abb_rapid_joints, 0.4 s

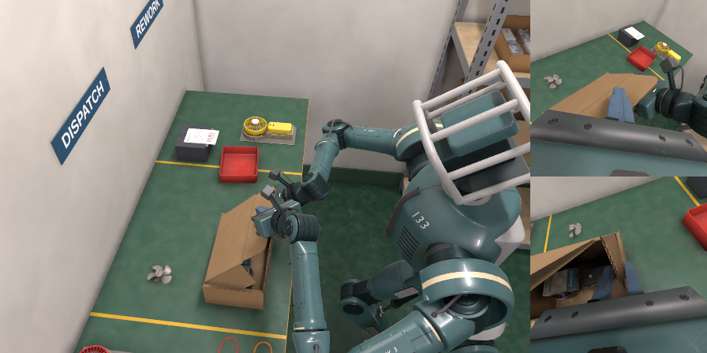R joints 61 37 -71 124 -157 93 77, 502 -117 124, 75 -2 -67, -4 -100 -2, 22. L joints 74 34 -62 118 -119 63 29, 479 -20 256, 50 -65 -57, -80 -60 0, 0. Torso joints 327. Base. Camera 389 685 1120, 8 -69 -72, -99 -11 0
T_ROB_R: MoveAbsJ [60.9,37.0,-70.9,123.6,-156.8,92.6,76.7], vmax, fine, tool0;
T_ROB_R: g_MoveTo 22.4;
T_ROB_L: MoveAbsJ [74.3,33.5,-61.8,118.0,-118.5,63.5,28.5], vmax, fine, tool0;
T_ROB_L: g_MoveTo 0.0;
Set_torso [326.5];
Set_base [0.0,0.0,0.0];

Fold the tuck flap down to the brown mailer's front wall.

T_ROB_R: MoveAbsJ [61.9,37.6,-69.4,128.7,-154.5,97.5,77.6], vmax, fine, tool0;
T_ROB_R: g_MoveTo 22.3;
T_ROB_L: MoveAbsJ [73.9,33.7,-62.0,118.4,-119.0,63.4,28.9], vmax, fine, tool0;
Set_base [0.0,-0.2,0.0];
